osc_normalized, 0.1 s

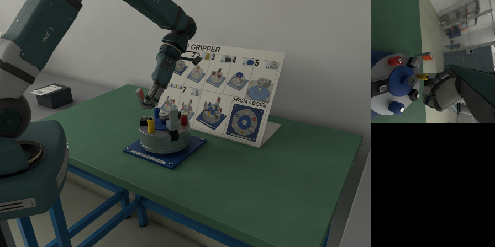R 386 234 158, -47 23 -85, -34 -94 -6, 17, tips 16 31 124, 24 63 125, 6 62 125. Base. Camera 282 -649 505, 21 88 -43, 97 -24 -3

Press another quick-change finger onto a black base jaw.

[-0.019, 0.005, -0.045, -0.041, -0.007, -0.012, 0.96, 0.000, 0.000, 0.000, 0.000, 0.000, 0.000, 0.000, 0.000, 0.000, 0.000, 0.000, 0.000]
